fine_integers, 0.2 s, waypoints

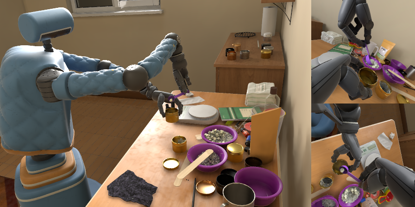R 648 -340 200, -6 -74 -66, 36 60 -71, 0, tips 17 40 123, 24 53 124, 6 53 124, -14 42 56. L 580 -332 105, -19 -81 -55, -97 23 0, 52, tips 17 -10 124, 27 -80 124, 6 -78 124, -14 -43 57. Camera 119 -1286 667, 34 84 -43, 91 -41 -9
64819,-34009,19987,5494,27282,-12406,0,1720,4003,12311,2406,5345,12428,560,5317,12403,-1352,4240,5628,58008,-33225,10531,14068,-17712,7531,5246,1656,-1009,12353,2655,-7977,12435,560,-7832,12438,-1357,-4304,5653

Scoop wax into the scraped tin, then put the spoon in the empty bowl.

64199,-35370,18987,6901,27379,-5878,0,1972,5703,11616,2310,4383,12027,560,4667,12087,-1341,4243,5620,58093,-33245,10479,14069,-17710,7528,3768,1772,-2401,12259,2567,-7251,12339,560,-7255,12304,-1336,-4217,5646
